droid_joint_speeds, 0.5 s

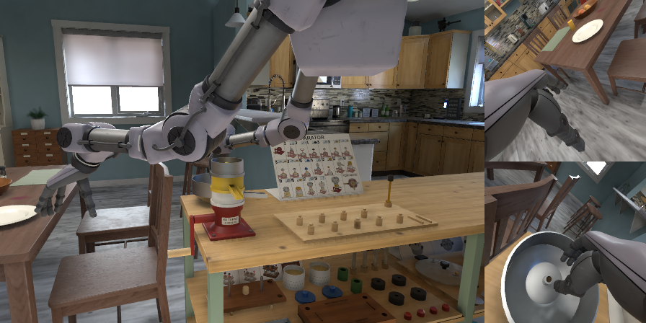R joints 8 35 65 3 -55 60, 451 -644 903, 0 0 -100, 50 -87 0, 40, tips 15 19 125, 23 74 126, 5 74 125, -11 40 66, -27 37 59. L joints 34 -19 55 157 54 -167, 641 -27 946, 0 0 -100, -100 0 0, 96, tips 15 12 123, 26 -105 124, 5 -106 125, -16 -106 122, -40 -102 103. Torso joints 611. Base. Camera 26 686 1241, 22 -96 -19, -97 -23 0

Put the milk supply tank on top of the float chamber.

[0.29, -0.19, -0.79, -0.26, 0.54, 0.02, 0.59, 0.000, 0.000, 0.000, 0.000, 0.000, 0.000, 0.000, 0.000, 0.000, 0.000, 0.000, 0.000, 0.000, 0.000, 0.000, 0.00, 0.00, 0.00, 0.00, 0.00, 0.00, 0.00, 0.000, 0.000, 0.000, 0.000, 0.000, 0.000, 0.000, 0.000, 0.000, 0.000, 0.000, 0.000, 0.000, 0.000, 0.000, 0.000, 0.000, 0.000, 0.000]
